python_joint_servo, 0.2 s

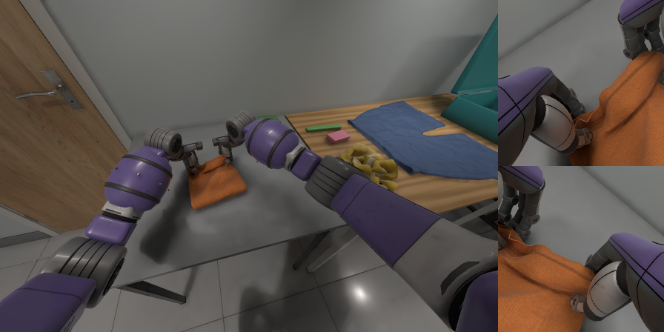R joints 85 11 -55 59 44 -65 22, 648 -19 806, -16 6 -99, 94 30 -14, 6, tips 16 38 123, 21 59 125, 4 60 125, -12 56 122. L joints 69 13 -31 76 21 -79 30, 629 101 806, -13 -11 -99, -99 -3 13, 5, tips 16 -39 123, 21 -59 125, 5 -59 125, -13 -55 122. Torso joints 404. Base. Head -11 47. Camera 173 -16 1284, 67 -14 -73, -20 -98 0
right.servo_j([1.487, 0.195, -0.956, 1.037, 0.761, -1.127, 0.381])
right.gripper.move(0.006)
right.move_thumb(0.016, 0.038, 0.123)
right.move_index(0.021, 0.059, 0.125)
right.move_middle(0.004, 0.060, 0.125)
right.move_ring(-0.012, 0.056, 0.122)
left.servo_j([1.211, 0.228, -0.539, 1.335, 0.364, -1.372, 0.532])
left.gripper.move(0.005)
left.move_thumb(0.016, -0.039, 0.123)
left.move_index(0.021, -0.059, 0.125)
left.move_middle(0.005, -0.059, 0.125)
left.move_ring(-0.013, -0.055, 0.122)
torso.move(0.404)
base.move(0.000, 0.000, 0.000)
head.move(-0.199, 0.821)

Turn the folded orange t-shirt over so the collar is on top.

right.servo_j([1.486, 0.202, -0.954, 1.053, 0.761, -1.135, 0.387])
right.gripper.move(0.000)
right.move_thumb(0.016, 0.044, 0.121)
right.move_index(0.020, 0.056, 0.123)
right.move_middle(0.004, 0.058, 0.124)
right.move_ring(-0.012, 0.057, 0.122)
left.servo_j([1.210, 0.230, -0.538, 1.345, 0.365, -1.380, 0.533])
left.gripper.move(0.000)
left.move_thumb(0.016, -0.045, 0.121)
left.move_index(0.021, -0.054, 0.123)
left.move_middle(0.005, -0.057, 0.124)
left.move_ring(-0.013, -0.056, 0.122)
head.move(-0.197, 0.821)
